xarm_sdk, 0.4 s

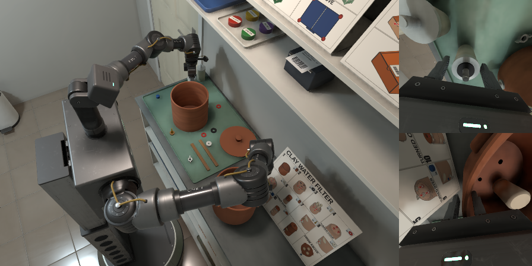R 597 -185 135, -2 1 -100, -99 -16 2, 28. L 584 578 90, 0 0 -100, -30 -95 0, 72. Base. Camera 152 -627 1317, 22 54 -81, 93 -36 1
right.set_servo_cartesian([596.9, -184.8, 134.6, 179.0, 0.9, -80.7])
right.set_gripper_position(220)
left.set_servo_cartesian([584.2, 577.6, 89.8, -180.0, 0.0, -17.7])
left.set_gripper_position(555)
base.move(0.0, 0.0, 0.0)

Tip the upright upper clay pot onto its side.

right.set_servo_cartesian([596.8, -185.3, 131.7, 179.1, 0.9, -81.2])
right.set_gripper_position(3)
left.set_servo_cartesian([584.0, 577.6, 89.9, -180.0, -0.1, -17.7])
